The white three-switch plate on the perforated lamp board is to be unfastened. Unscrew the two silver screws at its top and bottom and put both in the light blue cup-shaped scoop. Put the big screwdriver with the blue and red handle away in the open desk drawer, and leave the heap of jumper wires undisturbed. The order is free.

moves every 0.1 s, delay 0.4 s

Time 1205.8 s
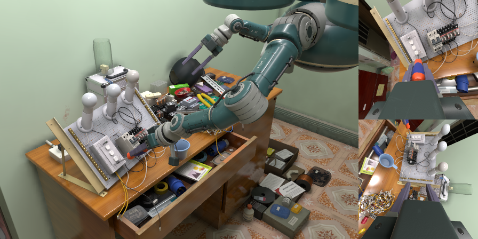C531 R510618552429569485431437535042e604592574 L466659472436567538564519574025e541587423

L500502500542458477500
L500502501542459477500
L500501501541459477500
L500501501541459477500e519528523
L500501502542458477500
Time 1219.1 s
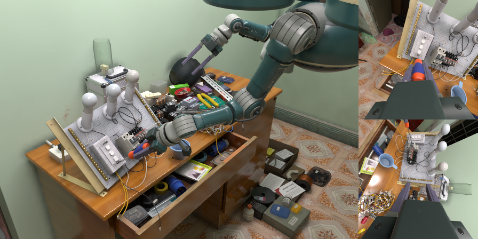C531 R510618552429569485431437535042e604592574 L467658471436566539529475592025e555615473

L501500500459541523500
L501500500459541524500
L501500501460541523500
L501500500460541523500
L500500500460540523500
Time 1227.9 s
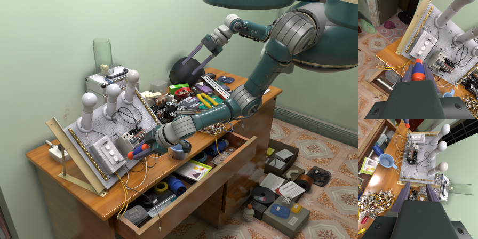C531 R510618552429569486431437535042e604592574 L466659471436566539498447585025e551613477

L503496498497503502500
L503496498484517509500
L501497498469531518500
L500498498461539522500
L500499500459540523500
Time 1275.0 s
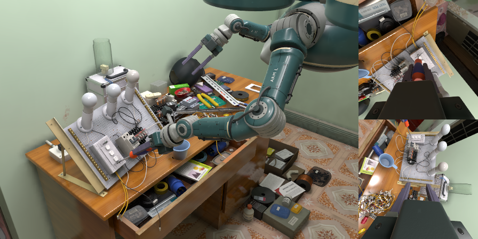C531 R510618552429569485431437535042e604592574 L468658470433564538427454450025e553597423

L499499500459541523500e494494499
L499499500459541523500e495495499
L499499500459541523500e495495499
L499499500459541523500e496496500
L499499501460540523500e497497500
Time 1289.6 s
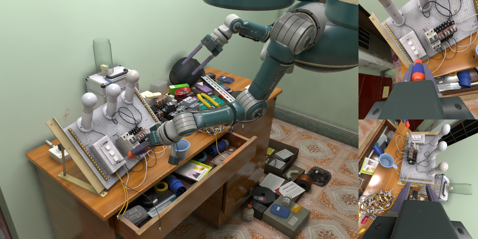C531 R510618552429569485431437535042e604592574 L467658471436567537567524570025e556615472

L499501500525475486500
L499501501510490494500
hold
hold
L501498499
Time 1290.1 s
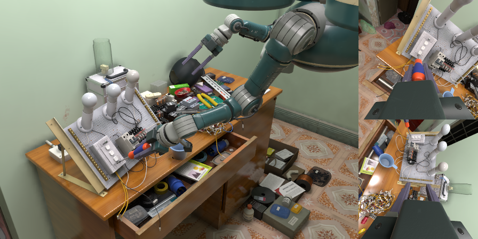C531 R510618552429569486431437535042e604592574 L467658471436566539498448585025e552613477

L504496498497503502500
L503496498483517509500
L501498498469531518500
L499498499461539522500
L500499500459541523500
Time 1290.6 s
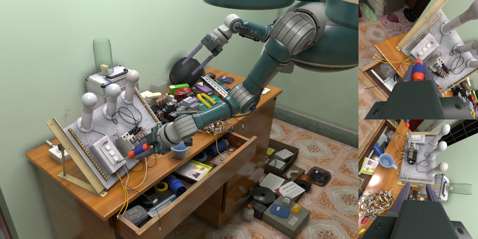C531 R510618552429569486431437535042e604592574 L467658471436566539488441579025e551612479

L500499501459541523500
L500499501460541523500
L500499501460541523500
L500500501460541523500
L501500501460541523500
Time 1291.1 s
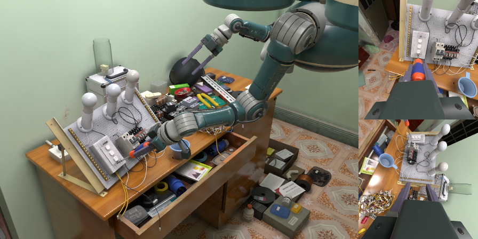C531 R510618552429569485431437535042e604592574 L468657470436567538544491589025e557615471

L501500500459541523500
L501500500459541523500
L501500500459541523500
L501500500460541523500
L501501500460541523500
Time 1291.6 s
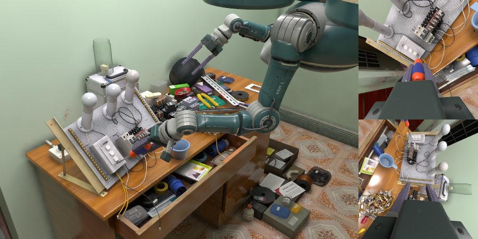C531 R510618552429569485431437535042e604592574 L468657471436568536576562519025e562617456

L500501500460541523500
L500500499459541523500
L500500499460541522500
L500500499460541522500
L500500498460541523500
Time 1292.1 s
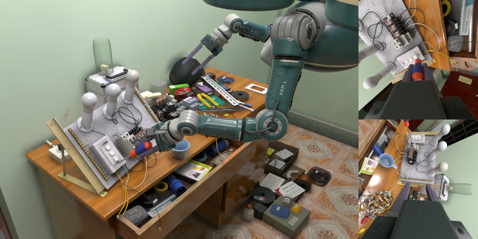C531 R510618552429569485431437535042e604592574 L469657471434566535525564427025e563613440

L500500498460541523500
L500500499459541523500
L500500499459541523500
L500500500460540522500e487484493
L499500499460540522500e492491497
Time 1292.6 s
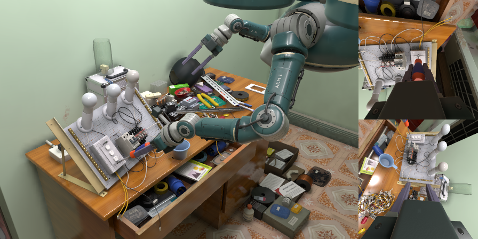C531 R510618552429569485431437535042e604592574 L469657470433564537447493416025e557602426

L499499500459541523500e494494498
L499499500459541523500e494493498
L499499500460540522500e494493499
L499499500460540523500e495494499
L499498500459541523500e496495499
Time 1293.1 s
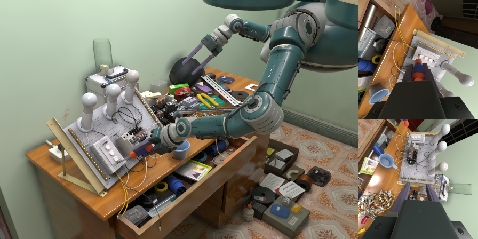C531 R510618552429569486431437535042e604592574 L469658470434564539429429498025e549592421

L499499500459542523500e496496499
L499499501459541523500e496497500
L500499501459541523500e496496500
L500499501459541523500
L500500500462538522500
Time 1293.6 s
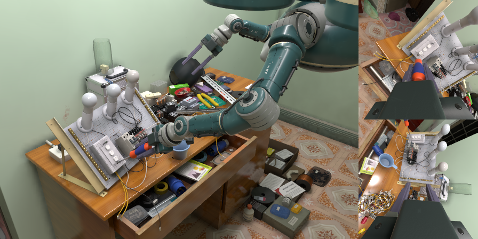C531 R510618552429569486431437535042e604592574 L468657470436566539491442581025e547589420

L499500501475525514500
L498501502
hold
L499500500500500500500
hold
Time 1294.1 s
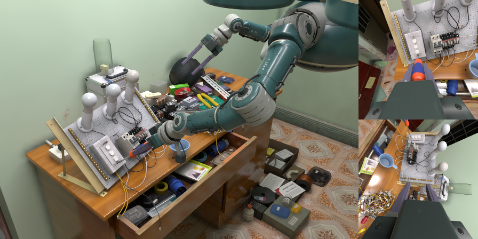C531 R510618552429569486431437535042e604592574 L468657470436567538563518575025e544586420

hold
L499502500
L498503501
L498502501
L498501502
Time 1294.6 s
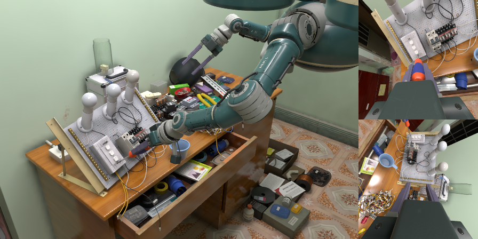C531 R510618552429569486431437535042e604592574 L468657471436567537569527568025e542585420

hold
L498502502
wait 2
L500499501
L501497500
hold
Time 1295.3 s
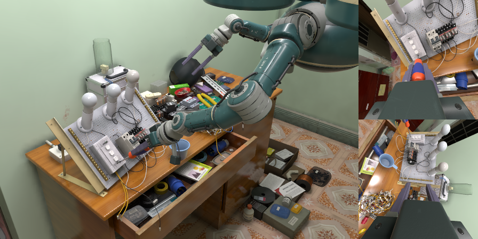C531 R510618551429569485431437535042e604592574 L467658471436567538569527568025e542586421

L500500500
L499502501
L498502501
L498501501
hold
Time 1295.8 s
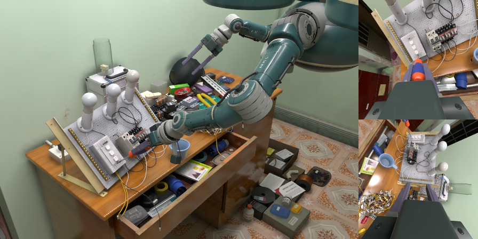C531 R510618552429569485431437535042e604592574 L468657471436568537568527568025e542585420

L500500500
hold
hold
L500501500516484491500
L499501500532467482500
L499502500541459478500
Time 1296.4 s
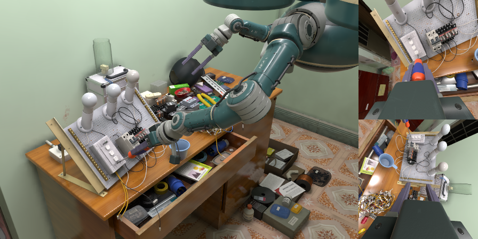C531 R510618552429569486431437535042e604592574 L467658471436568537568527568025e541586421

L499502500541459477500
L499502500541460478500
L500502501541459477500
L500502501541459477500
L500501501541459477500
